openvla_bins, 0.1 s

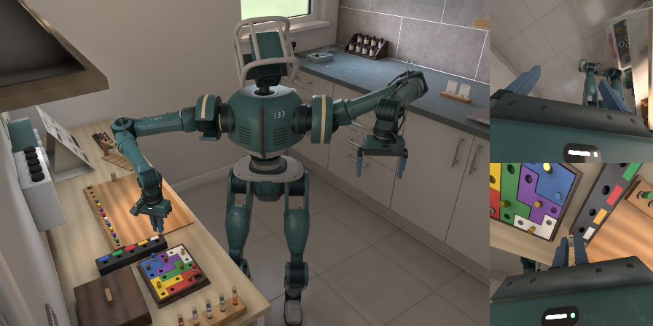R -310 233 1406, 4 86 51, -95 -13 29, 12. L 412 31 1204, 4 86 51, -99 -3 14, 110. Base. Camera 1013, -4 -86 -51

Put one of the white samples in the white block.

137 138 125 128 128 128 19 128 128 128 128 128 128 255 128 128 128
